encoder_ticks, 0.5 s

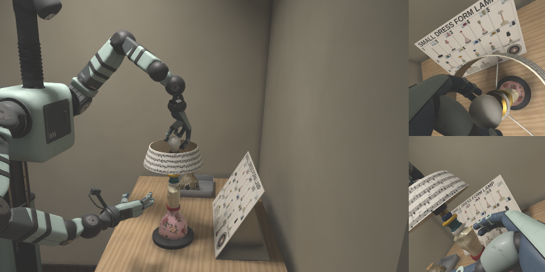R joints 48 52 76 110 -33 -10 -39, 411 -21 952, -10 99 1, 99 10 1, 66, tips 13 0 105, 20 79 105, 5 78 105, -8 34 55. L joints 143 7 32 93 45 -44 27, 498 120 1104, -39 -32 -86, -66 -56 50, 56, tips 12 -5 105, 20 -74 105, 5 -74 105, -8 -33 55. Torso joints 787. Base. Camera 779 -995 1457, -15 95 -27, 99 16 3
2594,2640,2914,3294,1668,1932,1603,66,13,0,105,20,79,105,5,78,105,-8,34,55,3673,2128,2416,3103,2557,1544,2358,56,12,-5,105,20,-74,105,5,-74,105,-8,-33,55,787,0,0,2048

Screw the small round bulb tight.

2594,2639,2914,3294,1668,1932,1604,67,12,0,105,20,79,105,5,79,105,-8,34,55,3627,2159,2536,3092,2761,1513,3008,57,13,-5,105,20,-74,105,5,-73,105,-8,-33,55,788,0,0,2048
